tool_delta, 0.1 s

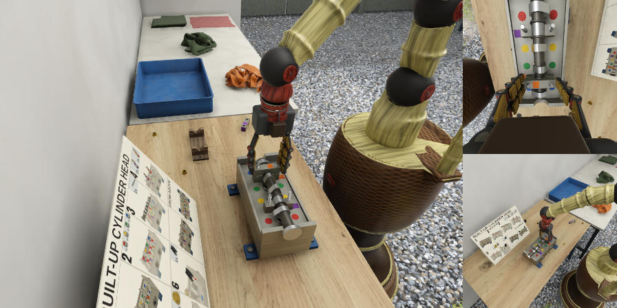R 103 517 595, 0 100 1, -98 0 -20, 71. Base. Camera 659, 1 63 78, 100 -1 0

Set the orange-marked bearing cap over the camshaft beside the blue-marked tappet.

R500500501500500500515 B500500500
